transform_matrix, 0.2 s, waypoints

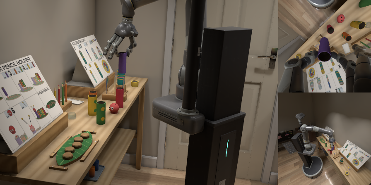R 545 41 302, 18 -1 -98, 9 100 1, 38, tips 0 -32 175, 30 95 176, 0 29 177, -30 95 177. Base. Camera -849 1088 612, 73 -62 -29, -63 -77 4
matrix: -0.980 0.089 0.179 0.545 0.088 0.996 -0.010 0.041 -0.180 0.006 -0.984 0.302; gripper: 0.038; thumb: 0.000 -0.032 0.175; index: 0.030 0.095 0.176; middle: 0.000 0.029 0.177; ring: -0.030 0.095 0.177
base: 0.000 0.000 0.000

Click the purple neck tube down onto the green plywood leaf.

matrix: -0.984 0.047 0.169 0.516 0.049 0.999 0.002 0.077 -0.169 0.010 -0.986 0.299; gripper: 0.023; thumb: 0.000 -0.022 0.173; middle: 0.000 0.014 0.173
